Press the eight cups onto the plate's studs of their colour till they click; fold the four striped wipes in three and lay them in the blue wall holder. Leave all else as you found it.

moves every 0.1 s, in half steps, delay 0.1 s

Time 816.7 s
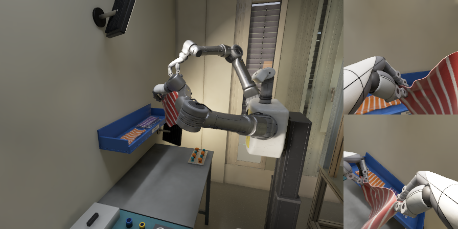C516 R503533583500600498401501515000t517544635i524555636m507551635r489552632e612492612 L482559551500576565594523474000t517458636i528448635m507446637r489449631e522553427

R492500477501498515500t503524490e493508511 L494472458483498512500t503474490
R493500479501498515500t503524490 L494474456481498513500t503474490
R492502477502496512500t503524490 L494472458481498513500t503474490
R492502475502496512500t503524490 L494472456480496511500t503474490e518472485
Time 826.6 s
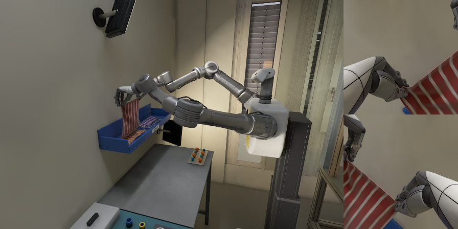C516 R443564573455589502411455505000t517543635i524555636m507551635r489552632e571520606 L426564524458589517582545466000t517457636i528448635m507446637r489449631e519552435

R537534490499500490500t503524490 L540534489496500489500t503474490
R535534491499500490500t503524490 L539532489495500491500t503474489i495514494
R532530494499500490500t503524490 L534530493495500491500t503474490
R526524496499500492500t503524490e498498494 L528522495t503474490
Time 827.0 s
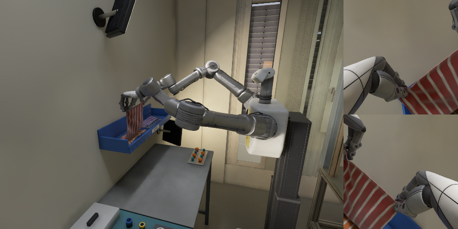C516 R450572571461592502408461505000t517544635i524555636m507551635r489552632e573519608 L434572521464592515585539465000t517457636i525446636m507446637r489449631e520554430

R520518496t503524490e497500492 L522516497498500494500t503474490i493512495
R514512497501500496500t503524490e496502493 L514510497t503474489
Rt503524490e494506496 L508502499t503475490
Rt503524490 Lt503475489i497514494
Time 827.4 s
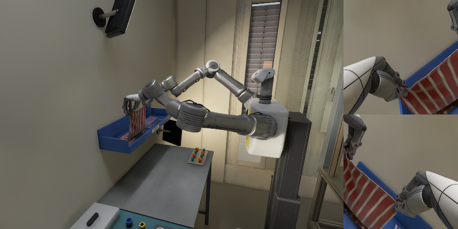C516 R453576569465594502406465505000t517544635i524555636m507551635r489552632e574518608 L438576520468594514587535464000t517457636i524447635m507446637r489449631e521554427

Rt503524490 Lt503475490
Rt503524490 Lt503474490
Rt503524490 Lt503474490
Rt503524490 Lt503474490i494512495
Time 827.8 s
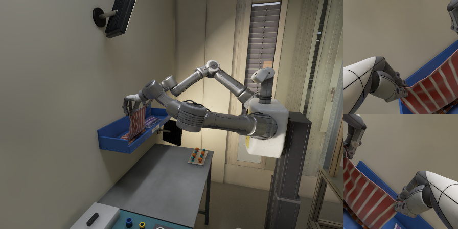C516 R453576570466594502406466505000t517544635i524555636m507551635r489552632e574518608 L438576520468594514587535464000t517457635i527448635m507446637r489449631e521554427

R504496499t503524490 Lt503474490
Rt503524490 Lt503475490
Rt503524490 Lt503475489i496514494
R505498503t503524490 Lt503475489
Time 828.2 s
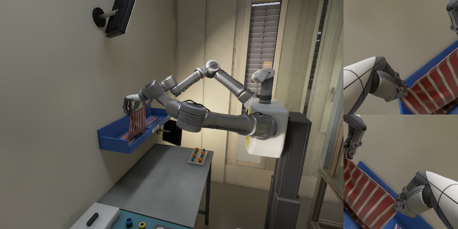C516 R453576569466594502406466505000t517544635i524555636m507551635r489552632e573518608 L438576520468594514587535464000t517457636i525447635m507446637r489449631e521554427

Rt503524490 L505496503t503474489
Rt503524490 Lt503474490i495512495
Rt503524490 Lt503474490
Rt503524490 L504498501t503474490
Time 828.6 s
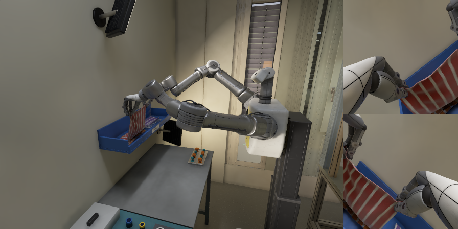C516 R453576569466594502406466505000t517544635i524555636m507551635r489552632e574518608 L438576520468594514587535464000t517457635i526448635m507447637r489449631e521554427

Rt503524490 Lt503474489i496513494
Rt503524490 Lt503474489
Rt503524490 Lt503474490
Rt503524490 Lt503474489
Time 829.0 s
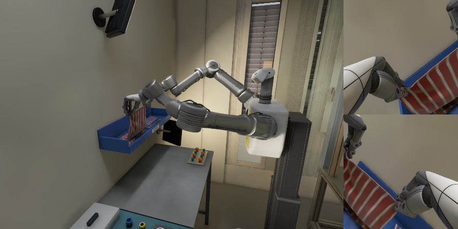C516 R453576569466594502406466505000t517544635i524555636m507551635r489552632e574518608 L438576520468594514587535464000t517457635i521445636m507447637r489449631e521554427

Rt503524490 Lt503475490
Rt503524490 Lt503475490
Rt503524490 Lt503475490
Rt503524490 Lt503474490
R499502504499500503500t503524490 L499502503t503474490
R488508508499500504500t503524490 L485508507501502502500t503475490
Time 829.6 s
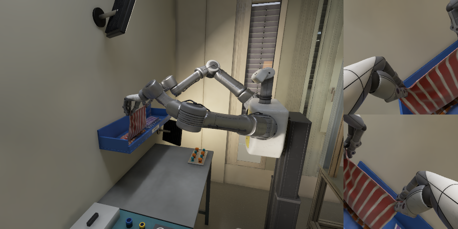C516 R453576569466594502406466505000t517544635i524555636m507551635r489552632e574518608 L438576520468594514587535464000t517457635i520445636m507448636r489449631e521554427

R473518515500500506500t503524490 L473518513499502504500t503475489
R461530517501502508500t503524490 L461528515503500508500t503475489
R460538518500504513500t503524490 L457536516504500511500t503475490
R463540515501508516500t503524490e462562506 L460538513504498513500t503474490i501516494e484538520
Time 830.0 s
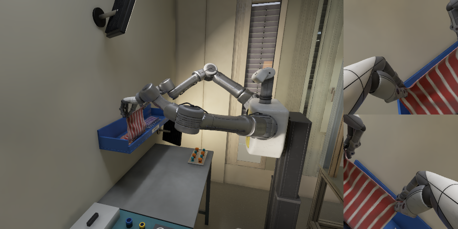C516 R447581572462592502408462506000t517544635i524555636m507551635r489552632e570524609 L431581522465592515585538464000t517457635i520445636m507448636r489449631e519558430

R467540515501510516500t503524490e463562504 L466538513505498515500t503474490
R468538513501508516500t503524490e465566501 L468538513507498515500t503474490
R469540515503508516500t503524490 L468540513507498515500t503474490
R466542513503510516500t503524490 L466542513506498517500t503474490
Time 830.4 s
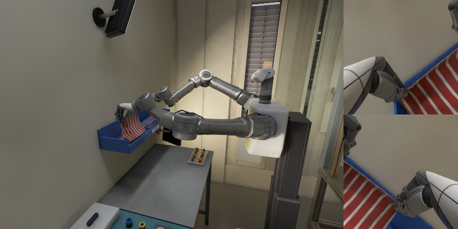C516 R438589574452588506413452511000t517543635i524555636m507551635r489552632e563535610 L422589525456588518582547467000t517458636i518446635m507448636r489449631e516565433

R465542516501510516500t503524490 L465542516506498517500t503474490
R466544513501510516500t503524490 L465542514507498515500t503474490
R474538511501508515500t503524490 L474540511506498511500t503474490
R489532506500504506500t503524490 L489534506t503474490
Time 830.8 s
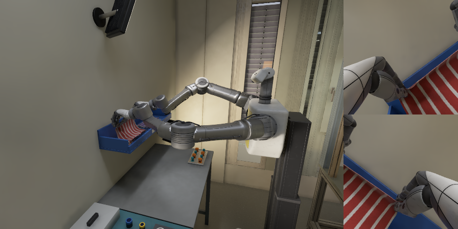C516 R430598577444582511419443516000t517543635i524555636m507551635r489552632e557548609 L414598528448583521577556470000t517458636i519446635m507448636r489449631e514577437

R509524501499500498500t503524490e492520494 L508526499500498500500t503474490
R528516495497496491500t503524490e503494501 L527514493497500492500t503474490
R541512491497494486500t503524490 L540512489494500487500t503474490
R543516490497494484500t503524490 L542514488493500485500t503474490e504476488
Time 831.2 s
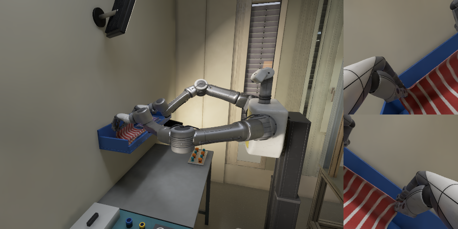C516 R432603576446584510418445516000t517543635i524555636m507551635r489552632e556552610 L416603527449584520578554470000t517457636i519446635m507448636r489449631e514581437

R539522491497494484500t503524490 L539522489493500485500t503474490
R535526492497494484500t503524490 L535524491493500485500t503474490
R533526491497496486500t503524490 L533526491493500485500t503474490
R529522492497498486500t503524490 L530522494496500487500t503474490
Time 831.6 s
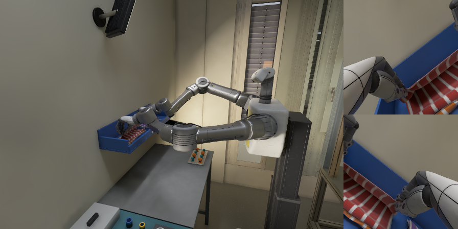C516 R440609574455589506412455513000t517544635i524555636m507551635r489552632e558548612 L424609524458589516583545467000t517457636i519445635m507448636r489449631e515578433

R526518496498498488500t503524490 L525518494496500489500t503474490
R522514497499498492500t503524490 L520514496495500491500t503474490
R515510499500500494500t503524490 L514508497496500495500t503474490
R509504501t503524490 Lt503474490
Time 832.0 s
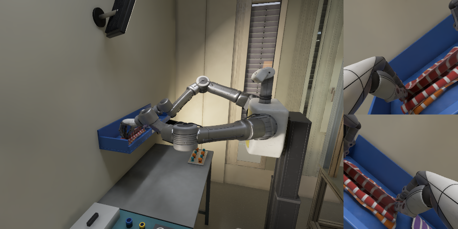C516 R444613572462592505409461512000t517544635i524555636m507551635r489552632e559546613 L428613523465593513586538466000t517457636i519445635m507448636r489449631e516577431

Rt503524490e496500489 Lt503474490
Rt503524490 Lt503474490
Rt503524490 Lt503474490
Rt503524490 L504496501t503474490
